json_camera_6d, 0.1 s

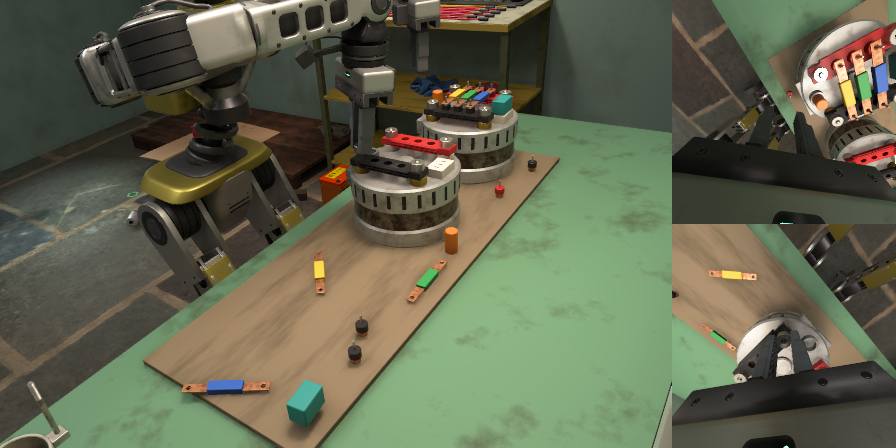R 39 -126 858, 0 87 49, -35 -45 82, 19. L 161 -314 1080, 10 85 51, 21 48 -85, 29. Base. Camera 1338, -10 -85 -52
{"right": {"position": [0.039, -0.126, 0.858], "rotation": [-0.935, 0.168, -0.312, -0.354, -0.455, 0.817], "gripper": 0.019}, "left": {"position": [0.161, -0.314, 1.080], "rotation": [0.971, -0.197, 0.133, 0.214, 0.483, -0.849], "gripper": 0.029}, "base": [0.000, 0.000, 0.000]}

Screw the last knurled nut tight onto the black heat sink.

{"right": {"position": [0.040, -0.120, 0.861], "rotation": [-0.935, 0.168, -0.312, -0.354, -0.455, 0.817], "gripper": 0.013}, "left": {"position": [0.161, -0.314, 1.080], "rotation": [0.971, -0.197, 0.133, 0.214, 0.483, -0.849], "gripper": 0.030}, "base": [0.000, 0.000, 0.000]}
